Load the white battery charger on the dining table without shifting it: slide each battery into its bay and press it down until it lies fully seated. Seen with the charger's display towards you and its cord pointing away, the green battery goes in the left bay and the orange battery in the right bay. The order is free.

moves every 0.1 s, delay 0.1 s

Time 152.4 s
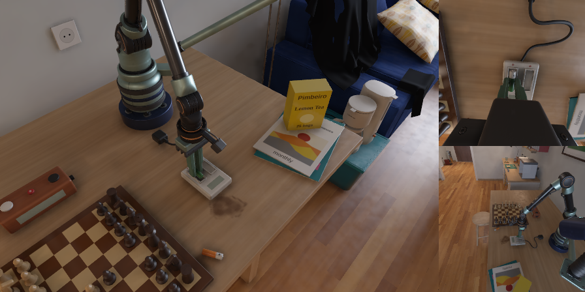C547 R484669379500600500569500573012

R500504500
R500504500
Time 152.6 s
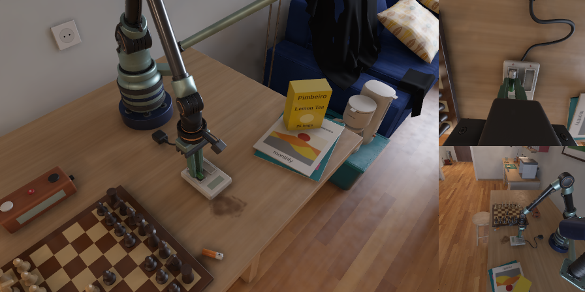C547 R484669379500600500569500573012

R500502500500499500510
R500501500500499500504
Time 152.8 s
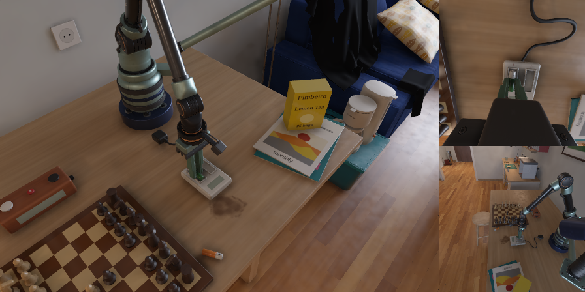C547 R484670379500600500568500573012

R500500500500500500500
R500495500
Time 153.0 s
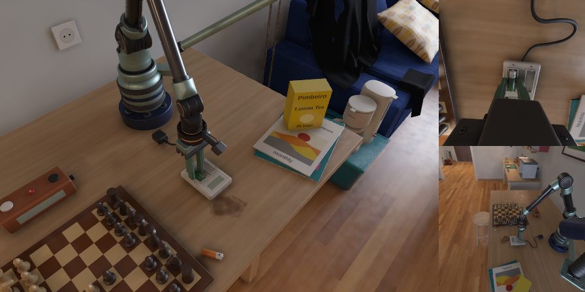C547 R484670379500600500568500573018

R500491500
R500493500
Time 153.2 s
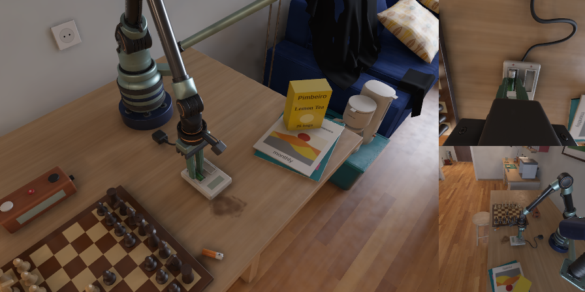C547 R484668379500600500568500573016

R500497500
hold
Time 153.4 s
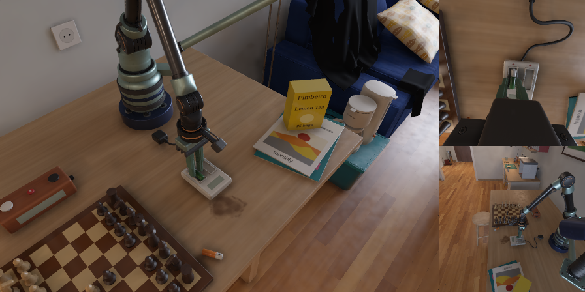C547 R484667379500600500568500573016

hold
R500500500500500500484
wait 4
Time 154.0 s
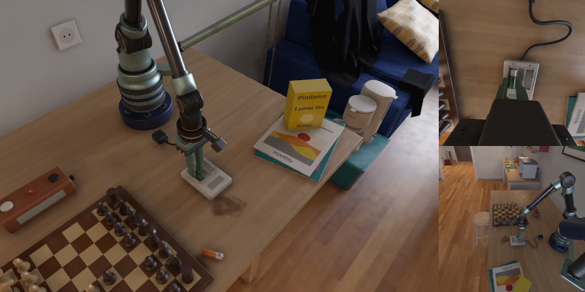C547 R484667379500600500568500573016

hold
hold
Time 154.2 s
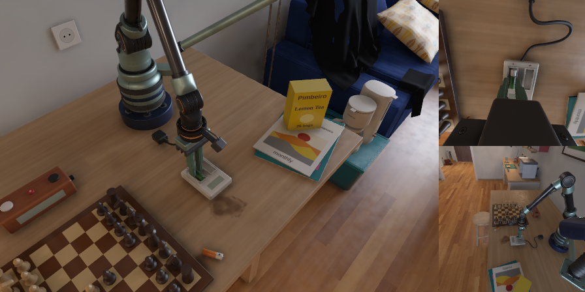C547 R484667379500600500568500573000

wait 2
R500502500
R500505500
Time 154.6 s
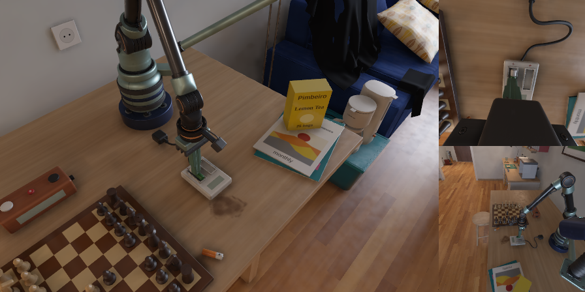C547 R484668379500600500568500573000

R500508500
R500509500
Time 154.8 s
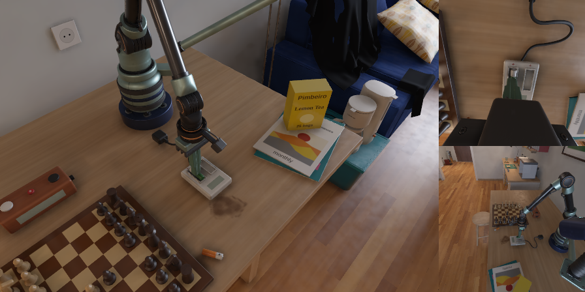C547 R484668379500600500568500573000

R499510500
R499510500
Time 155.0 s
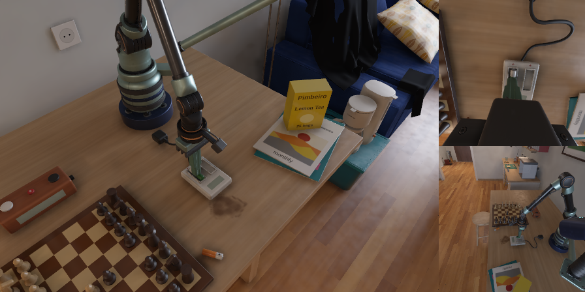C547 R484668380500600500568500573000

hold
hold
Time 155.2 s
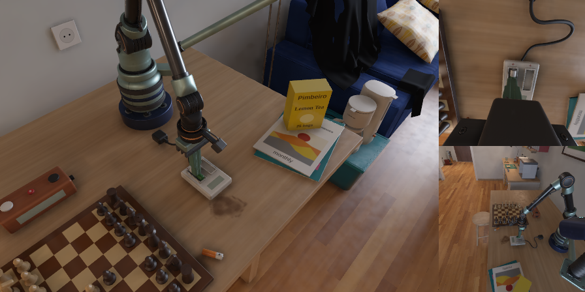C547 R484668380500600500568500573000

R500497498
R501485494500500500526
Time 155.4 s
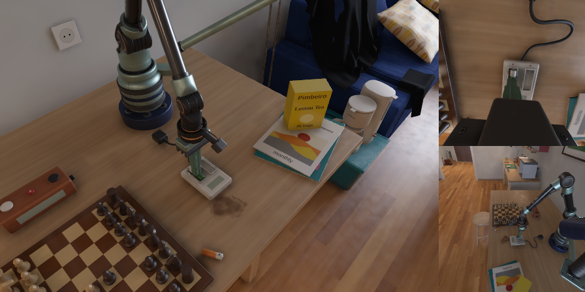C547 R484668379500600500568500573000

R504479480500497500500
R507482465500493500500
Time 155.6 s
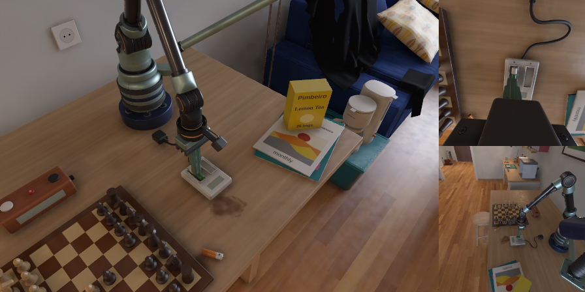C547 R486662373500600500566500575024

R510490455500490500500
R511497451500488500500
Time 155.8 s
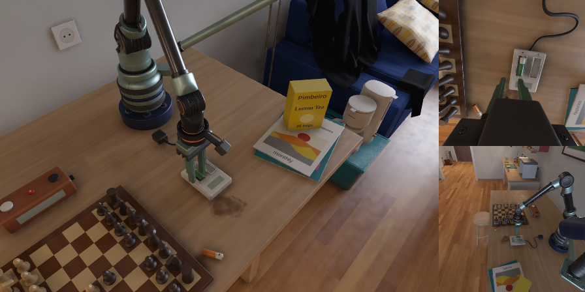C547 R487661366500600501561500579026

R511500449500486500500
R512500448499486499500
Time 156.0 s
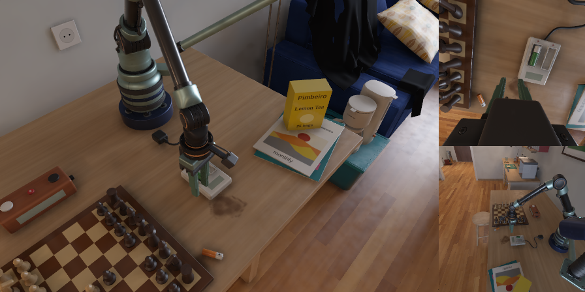C547 R490661355499600501553499585026

R512499448499486499500
R512500449499486499500
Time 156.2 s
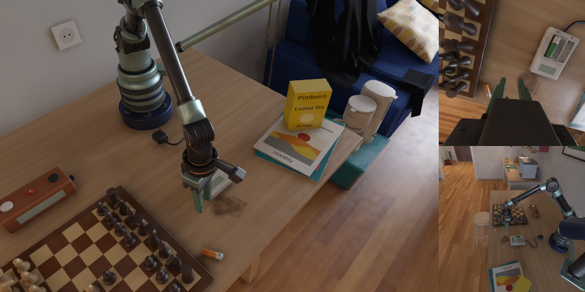C547 R493661344500600501544499590026

R511503450499486499500
R510507455499488499500
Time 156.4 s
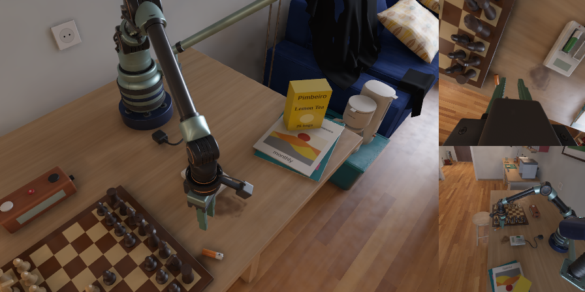C547 R495662331500600501532499595026

R507512471499493500500
R504515486499497500500
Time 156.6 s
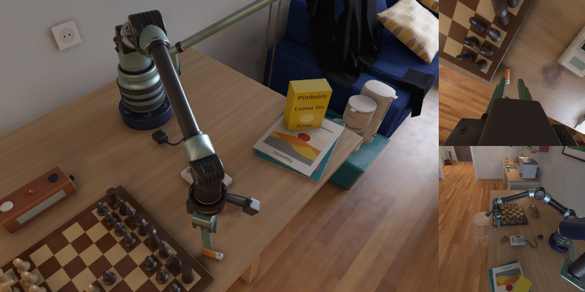C547 R497664327500600501528499596026

R502511494
hold
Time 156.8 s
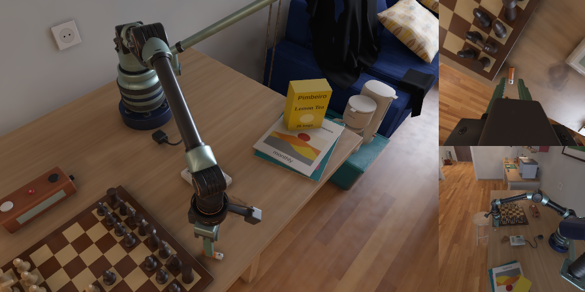C547 R497667325500600501528500596026

hold
hold
R500500500500500500500
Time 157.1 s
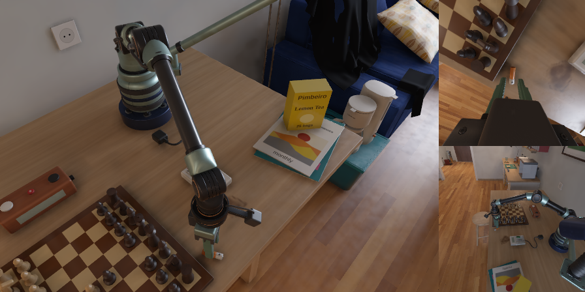C547 R497667325500600500528500596026

hold
hold
R500505501
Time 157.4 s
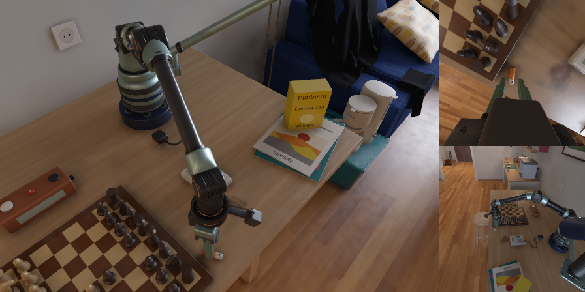C547 R497667325500600500528500596026

R500511501
R500517501500499500500
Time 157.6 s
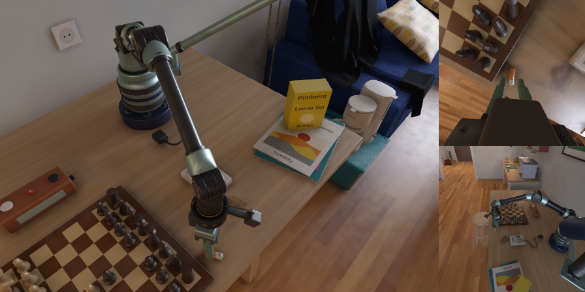C547 R497670325500600500527500596026

R500518500
R500515500
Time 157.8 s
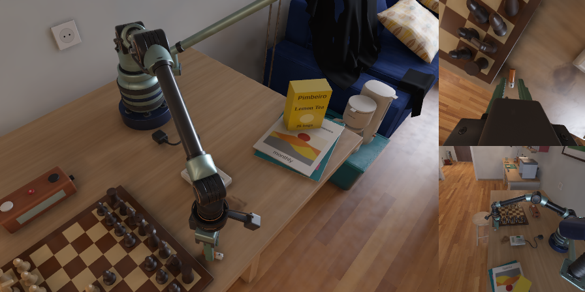C547 R497673325500600500527500596026

R500511500
R500506500
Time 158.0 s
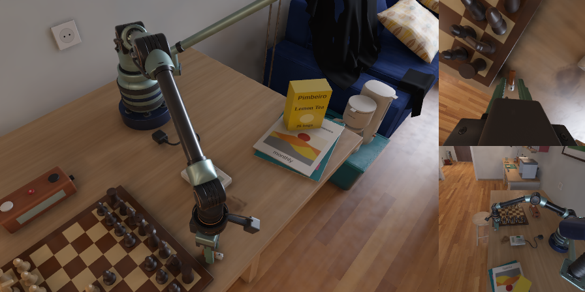C547 R497675325500600500527500596026

R500503500
hold
